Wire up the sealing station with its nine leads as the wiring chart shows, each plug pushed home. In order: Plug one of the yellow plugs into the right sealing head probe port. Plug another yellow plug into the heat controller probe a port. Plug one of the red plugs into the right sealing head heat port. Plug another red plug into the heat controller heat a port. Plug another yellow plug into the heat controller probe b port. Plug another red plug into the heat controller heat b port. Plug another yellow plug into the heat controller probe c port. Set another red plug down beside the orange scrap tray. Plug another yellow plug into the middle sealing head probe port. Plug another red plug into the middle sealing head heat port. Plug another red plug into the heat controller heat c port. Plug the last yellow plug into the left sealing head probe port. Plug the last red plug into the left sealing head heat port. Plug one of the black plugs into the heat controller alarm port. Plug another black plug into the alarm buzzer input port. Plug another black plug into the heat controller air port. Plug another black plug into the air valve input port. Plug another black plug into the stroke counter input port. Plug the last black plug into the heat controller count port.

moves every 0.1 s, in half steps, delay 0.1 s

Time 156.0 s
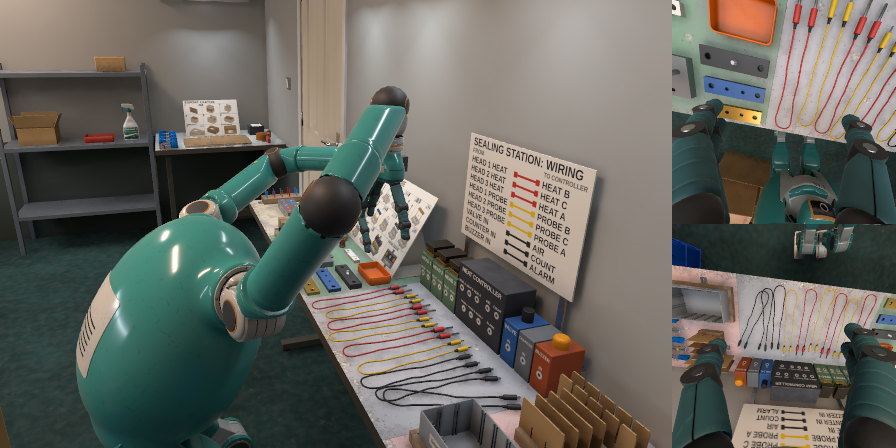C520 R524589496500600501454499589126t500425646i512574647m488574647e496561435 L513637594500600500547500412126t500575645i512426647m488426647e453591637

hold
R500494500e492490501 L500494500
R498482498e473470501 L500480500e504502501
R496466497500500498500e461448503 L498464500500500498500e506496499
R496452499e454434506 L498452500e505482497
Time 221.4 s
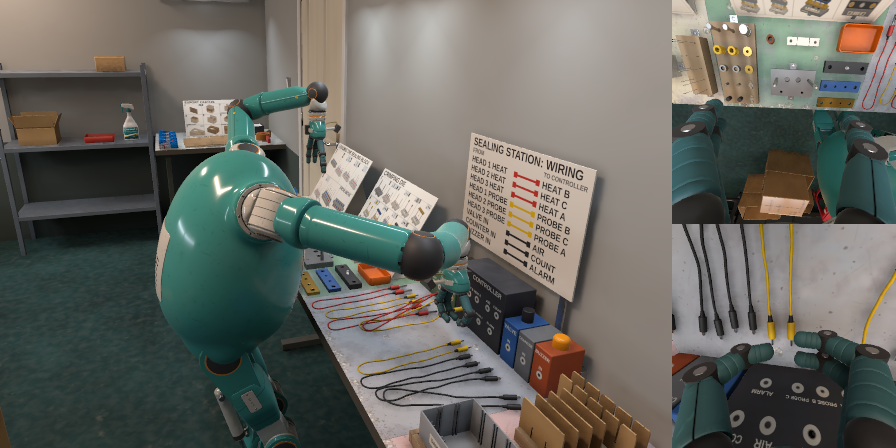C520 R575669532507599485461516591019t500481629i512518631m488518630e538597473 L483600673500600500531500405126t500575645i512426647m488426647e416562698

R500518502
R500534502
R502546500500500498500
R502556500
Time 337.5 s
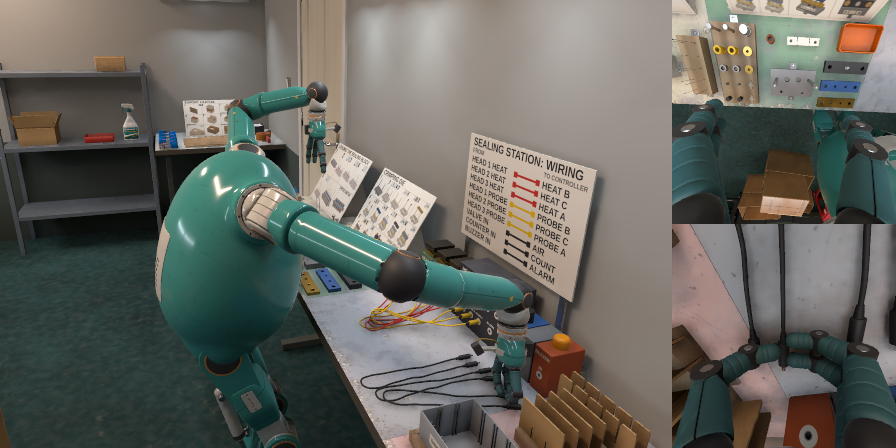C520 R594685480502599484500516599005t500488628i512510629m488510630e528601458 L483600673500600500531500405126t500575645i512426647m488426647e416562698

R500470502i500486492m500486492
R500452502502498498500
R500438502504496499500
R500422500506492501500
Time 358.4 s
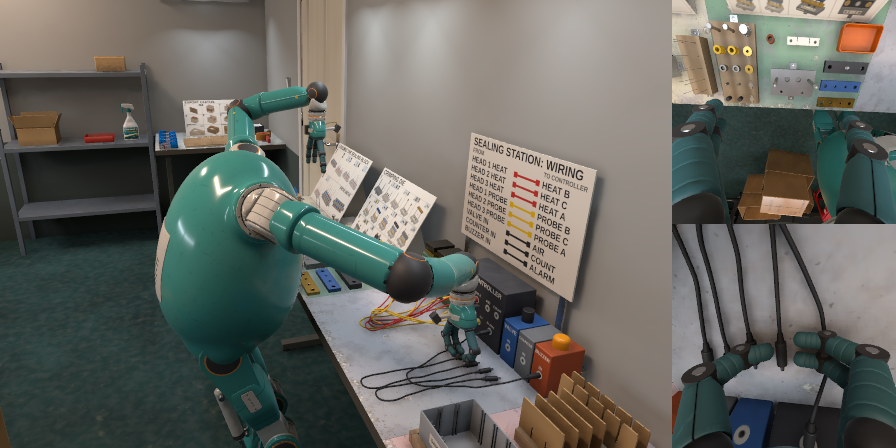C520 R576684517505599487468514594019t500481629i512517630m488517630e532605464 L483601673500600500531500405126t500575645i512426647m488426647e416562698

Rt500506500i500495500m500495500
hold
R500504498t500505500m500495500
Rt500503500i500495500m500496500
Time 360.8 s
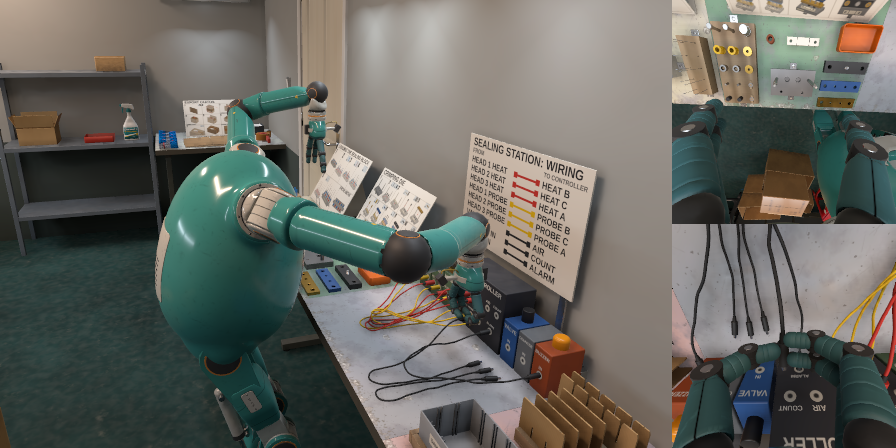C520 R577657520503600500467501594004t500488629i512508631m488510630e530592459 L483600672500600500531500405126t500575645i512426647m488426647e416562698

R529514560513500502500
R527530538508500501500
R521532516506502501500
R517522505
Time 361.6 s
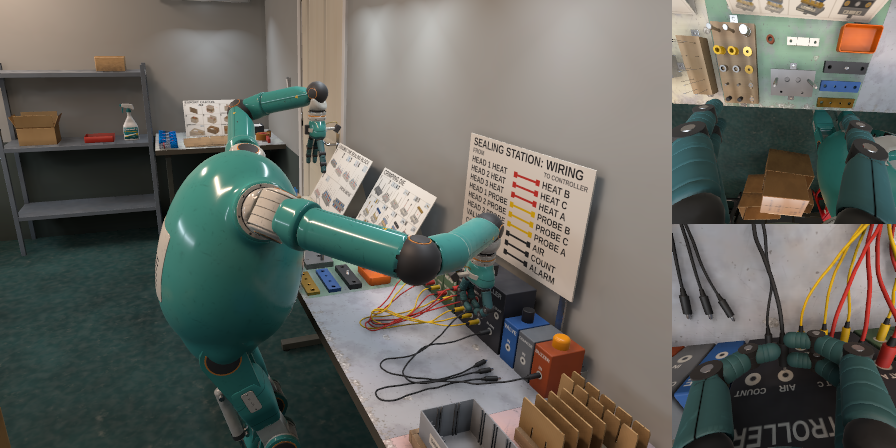C520 R586661533501600510468491594004t500488629i512508631m488510630e537598469 L483600673500600500531500405126t500575645i512426647m488426647e416562698

hold
hold
R502500502500498498500
R505498503500496498500
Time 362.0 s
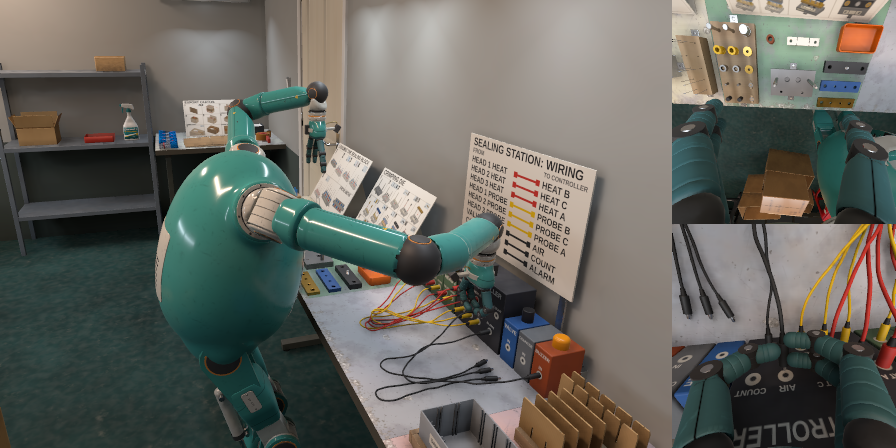C520 R586661533501600510468491594004t500488629i512508631m488510630e536598469 L483600673500600500531500405126t500575645i512426647m488426647e416562698

R507498503500496498500
R509500503
R511500504
R511498504
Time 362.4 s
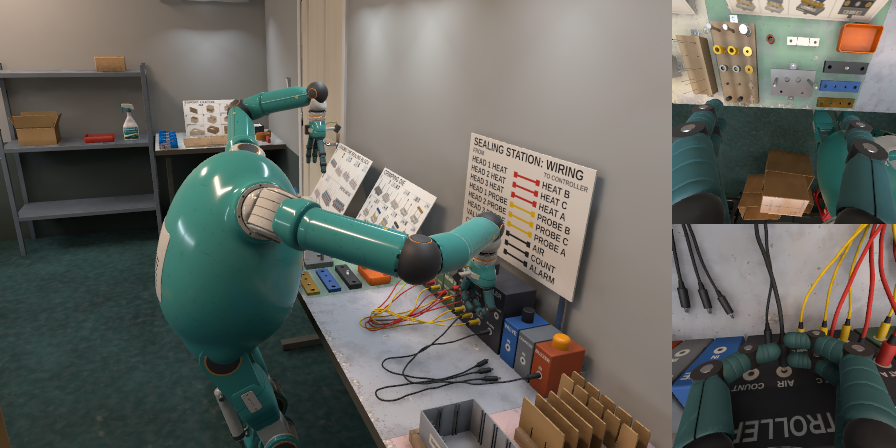C520 R588661534502600509466492594004t500488629i512508631m488510630e537598470 L483600673500600500531500405126t500575645i512426647m488426647e416562698

R511498504
R513496504
R517496505
R518496507
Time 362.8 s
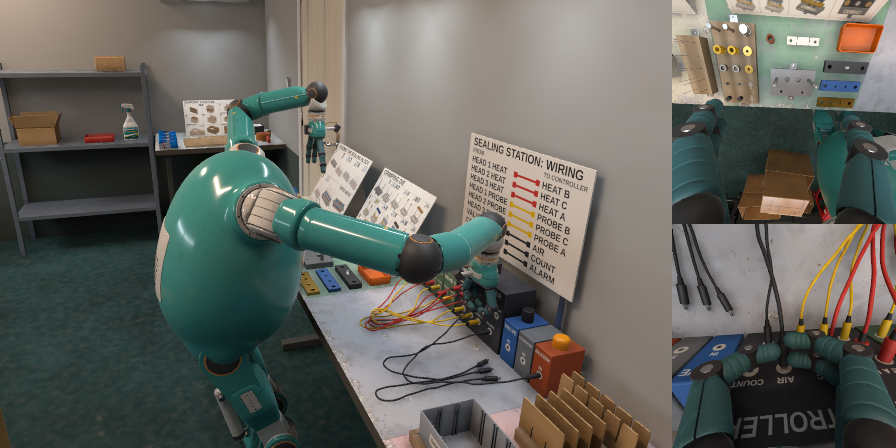C520 R589661534501600509466492594004t500488629i512508631m488510631e538599471 L483600672500600500531500405126t500575645i512426647m488426647e416562698

R521494506
R523492506
R517494505
hold
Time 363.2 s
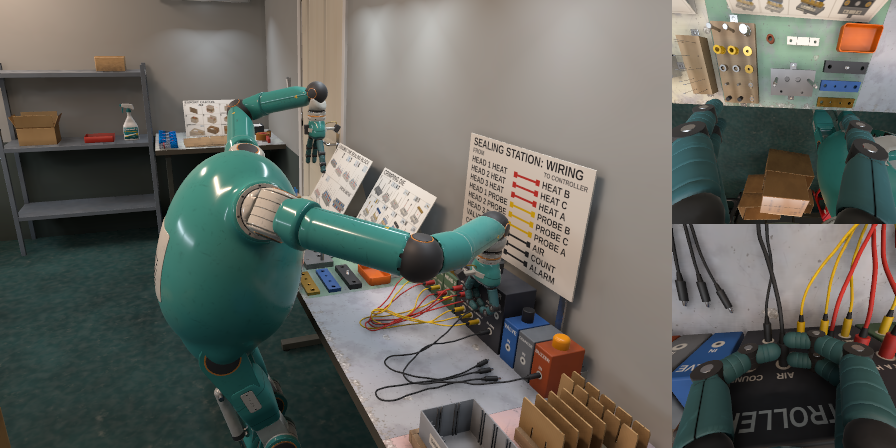C520 R590660534500600509466492594004t500488629i512508631m488510631e539599473 L483600672500600500531500405126t500575645i512426647m488426647e416562698

hold
R509496503502500498500
R502498500500500498500t500514491i500489493m500489493
R500500500t500505497i500496498m500496498
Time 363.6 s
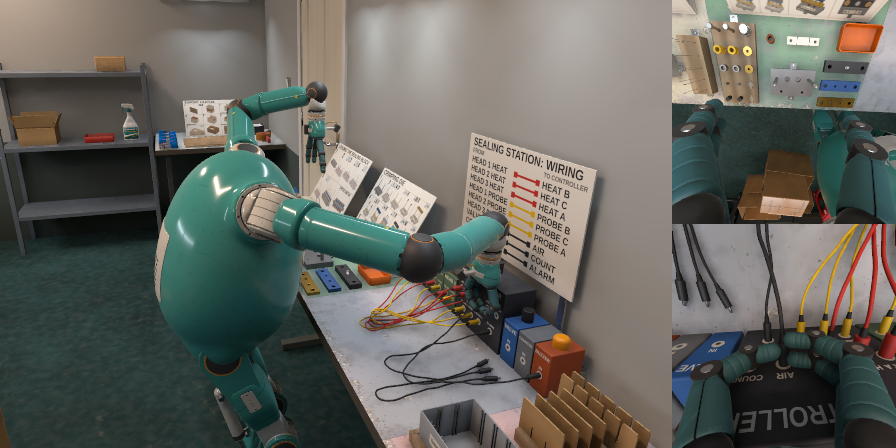C520 R590660534501600509466492594004t500488630i512508631m488510631e538599473 L483600672500600500531500405126t500575645i512426647m488426647e416562698

Rt500499500i500501500m500501500
Rt500498500i500502500m500502500
Rt500496500i500504500m500504500
Rt500495500i500505500m500505500
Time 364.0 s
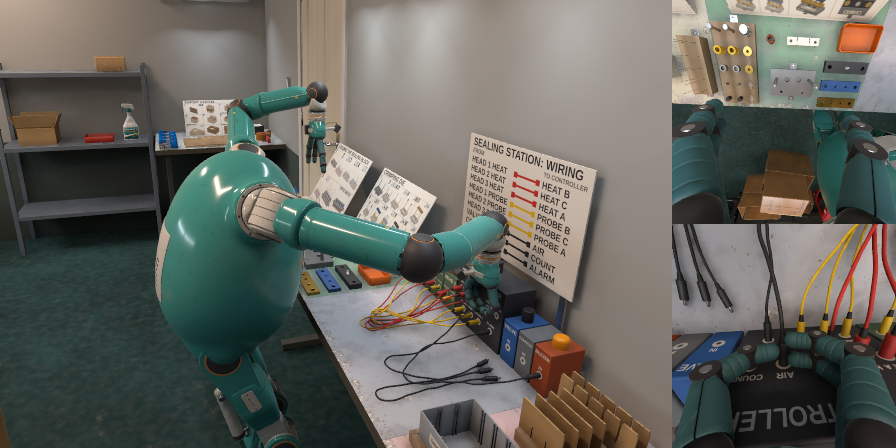C520 R590660534501600509466492594007t500486630i512509631m488511631e538599473 L483600673500600500531500405126t500575645i512426647m488426647e416562698

Rt500494500i500509500m500506500
Rt500497500i500507500m500504500
Ri500504500
hold
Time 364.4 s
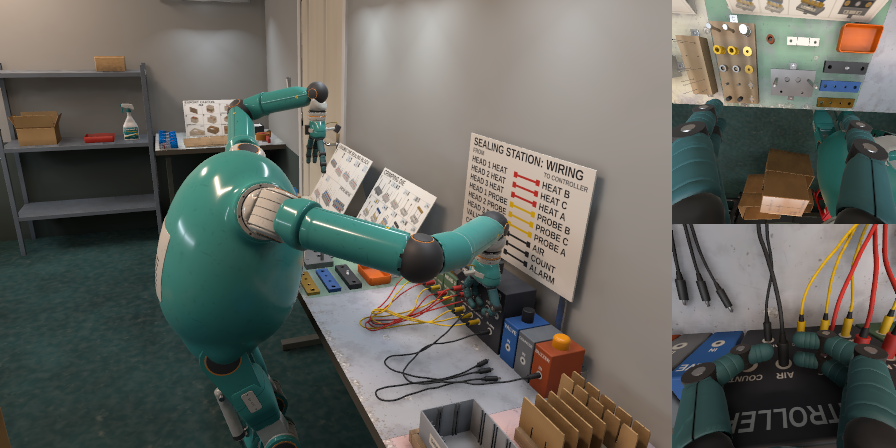C520 R590660534501600509466492594019t500481630i512517631m488517631e538599473 L483601673500600500531500405126t500575645i512426647m488426647e416562698

R500498500
R498490498
R495480495500498500500
R492472479496494501500
R487472460492488499500
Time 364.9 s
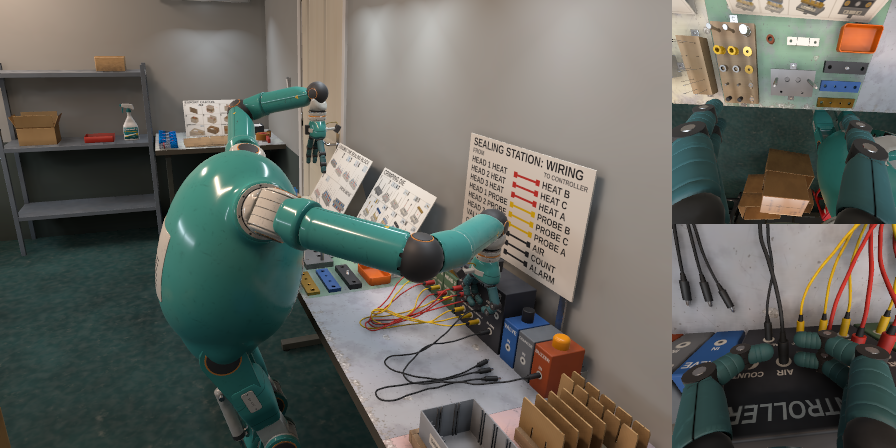C520 R589658534501600509465492593020t500481630i512518631m488517631e538598472 L483601673500600500531500405126t500575645i512426647m488426647e416562698

R485482438487480496500e479470463
R486494421483476495500
R488498421483476495500
R488504431485478497500
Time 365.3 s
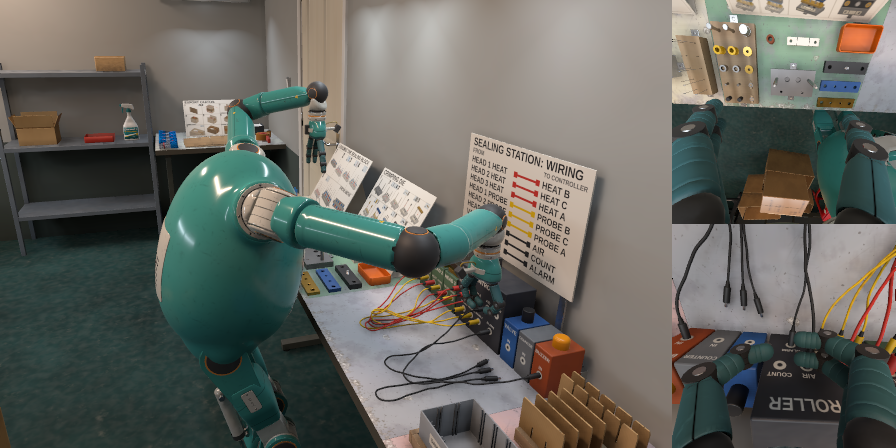C520 R587654521504600500453502588020t500481630i512518631m488517631e534592465 L483600673500600500531500405126t500575645i512426647m488426647e416562698

R492510457489484496500
R496514480493492497500
R499510496
R500502500498498500500
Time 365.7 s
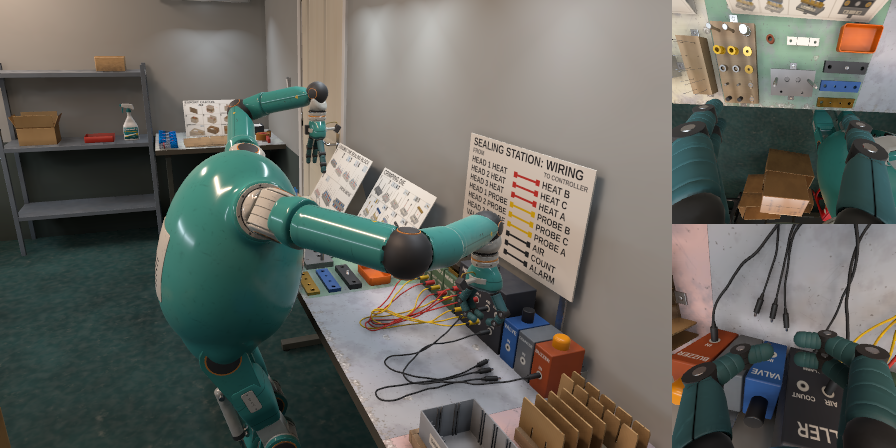C520 R585656511507599492443510582020t500481630i512518631m488517631e530591459 L483601673500600500531500405126t500575645i512426647m488426647e416562698

R500500500
R500500500500500500500
hold
hold
R504506499
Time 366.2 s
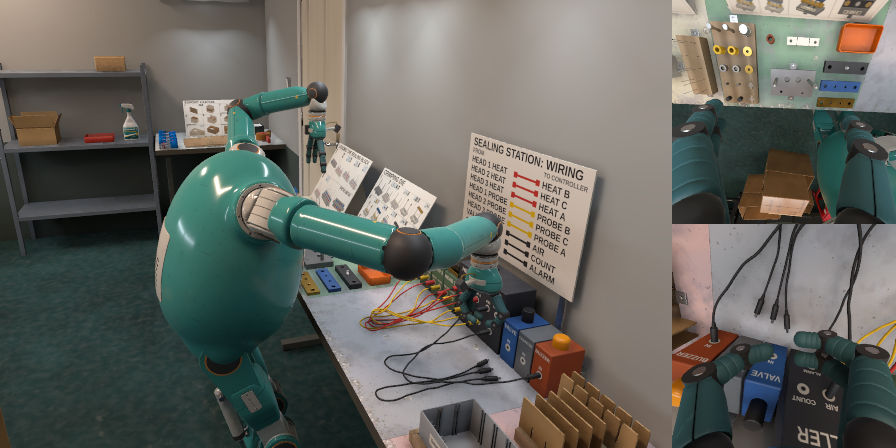C520 R585657511507599492443511581020t500481630i512518631m488517631e530591460 L483600673500600500531500405126t500575645i512426647m488426647e416562698

R506516497498500498500
R506532497
R506544497495500497500
R504554497495502497500
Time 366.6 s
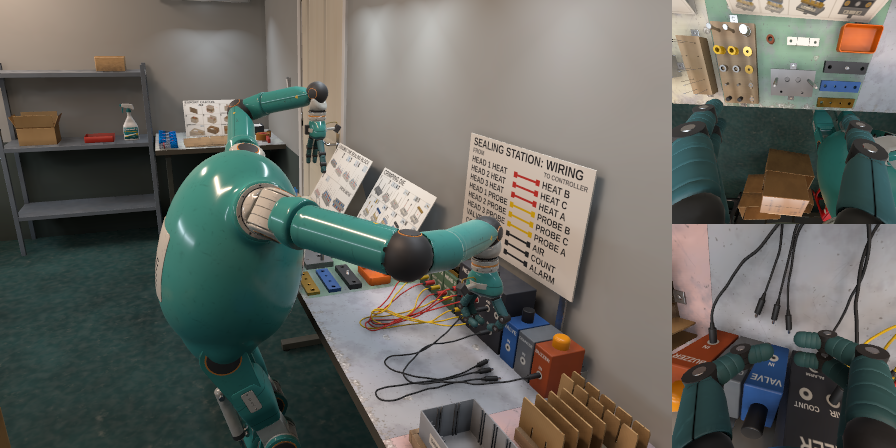C520 R586660510508599491443512581020t500481630i512518631m488517631e531593460 L483600673500600500531500405126t500575645i512426647m488426647e416562698

R502558498495502497500
R500560498493500497500
R500560500493500495500
R500556500
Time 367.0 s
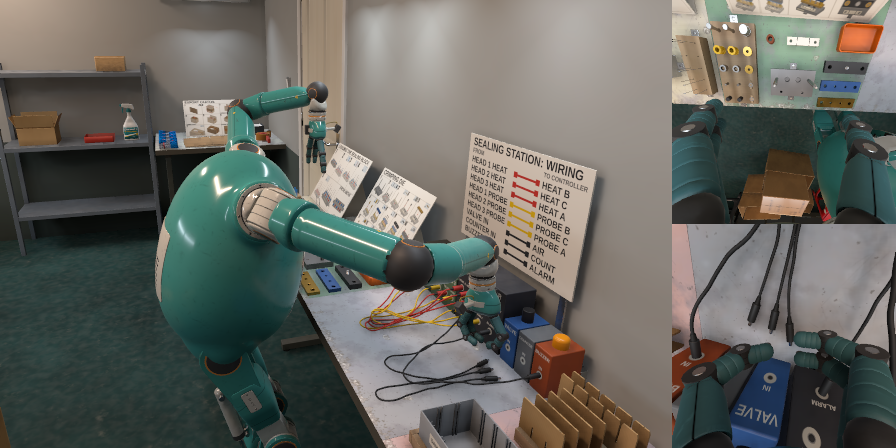C520 R587672510510599487443516581020t500481630i512518631m488517631e532598462 L483600673500600500531500405126t500575645i512426647m488426647e416562698

R500550500
R500536500500500498500
R500524500
R500510500
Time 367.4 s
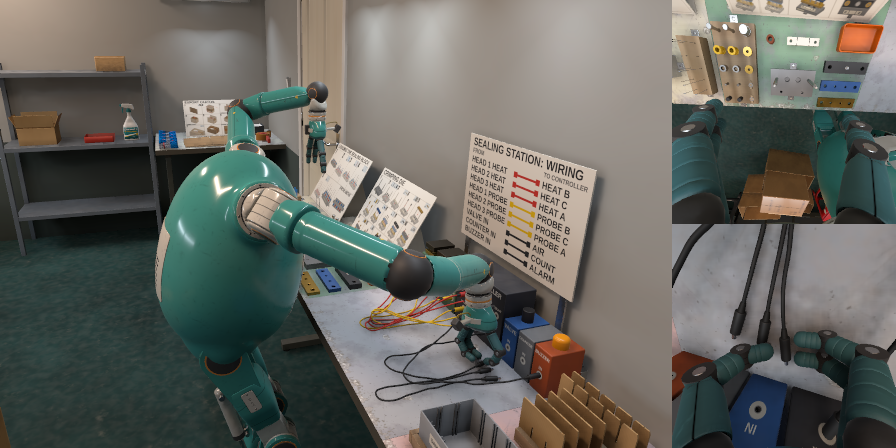C520 R587683510511598485444519581020t500481630i512518631m488517631e532604464 L483600673500600500531500405126t500575645i512426647m488426647e416562698

R500504500
hold
hold
Rt500506500i500495500m500495500
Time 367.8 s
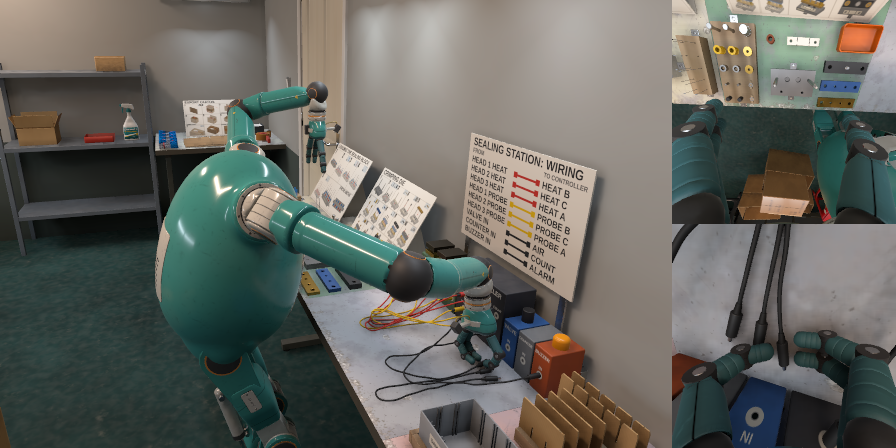C520 R587684510512598485444519581019t500481629i512517631m488517631e532604464 L483600673500600500531500405126t500575645i512426647m488426647e416562698

hold
Rt500505500i500495500m500495500
Rt500503501i500495500m500495500
Rt500497501i500495500m500495500
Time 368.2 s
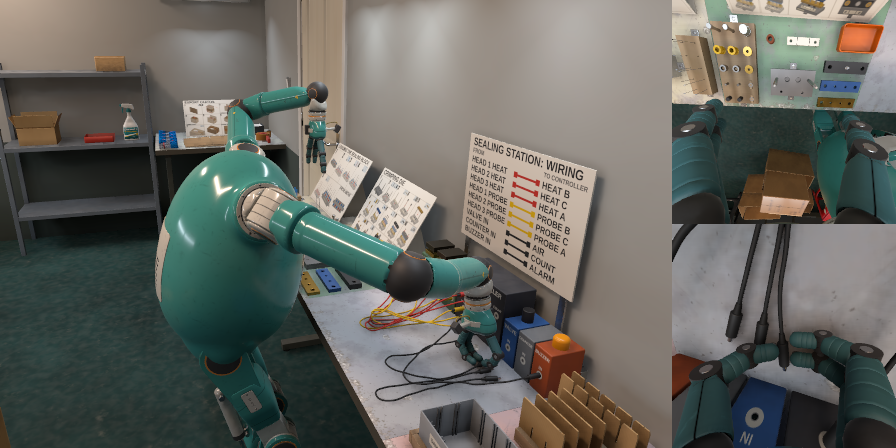C520 R587684510512598485444519581009t500487629i512513631m488513631e532604464 L483601673500600500531500405126t500575645i512426647m488426647e416562698

Ri500495500m500499500
Ri500495500
Rt500504498i500498498m500497498
R500496500t500505498i500499498m500496498
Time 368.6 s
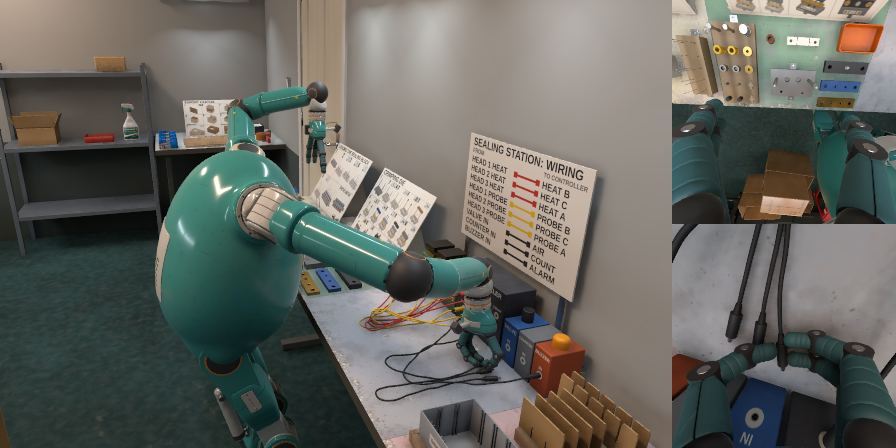C520 R587684510512598485444519581007t500484630i512507631m488510631e532604464 L483601673500600500531500405126t500575645i512426647m488426647e416562698

R500486502i500499499
R502472502502502500500i500497499
R502458502502504500500t500504498m500496498
R500440502505508503500t500505498i500496498m500495498e498466490
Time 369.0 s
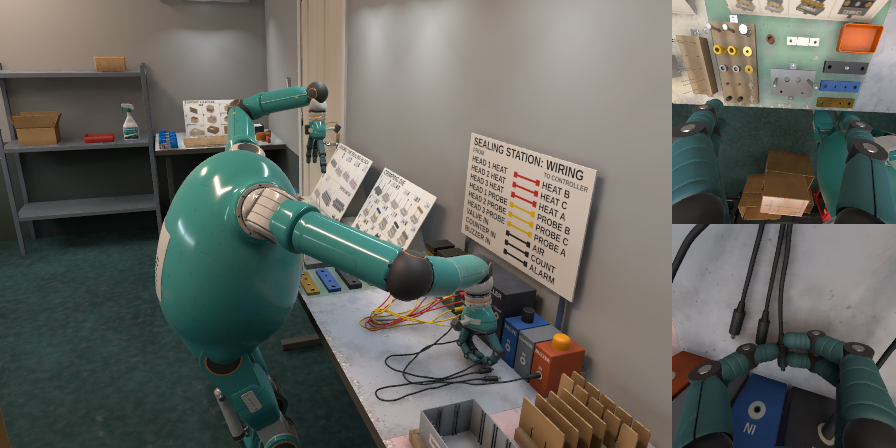C520 R587681510512598486445519581005t500486629i512507630m488509630e532603463 L483600673500600500531500405126t500575645i512426647m488426647e416562698

R500426500509514504500t500506497e496458489
R506422497513518506500
R513428492515520505500t500507496i500495497m500494497
R514472489513520506500
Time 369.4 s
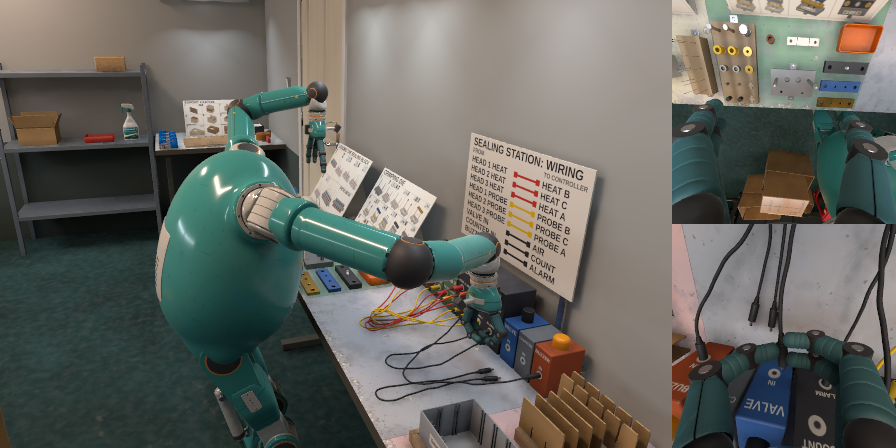C520 R587666510508599491452512587005t500486630i512507631m488509631e531595461 L483600673500600500531500405126t500575645i512426647m488426647e416562698

R513530494513520504500
R512564498513516502500t500508495i500493496m500492496
R514562501508512501500
R517540503504508499500t500510495
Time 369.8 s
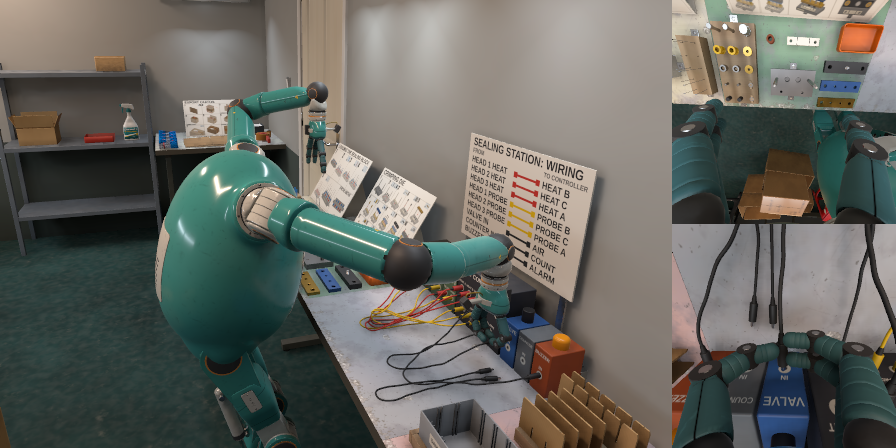C520 R590669509504600500464502593005t500486630i512507630m488509631e531598461 L483601673500600500531500405126t500575645i512426647m488426647e416562698

R515520505
R513504504t500511493i500492495m500491495
hold
R502500500
